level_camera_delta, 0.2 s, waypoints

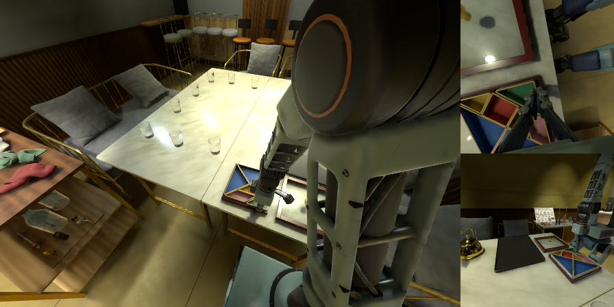R 125 634 267, 1 100 0, -34 1 -94, 2. Base. Camera 677, 0 74 67, 100 0 0

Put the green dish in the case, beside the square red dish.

R500503500500500500498 B500500500
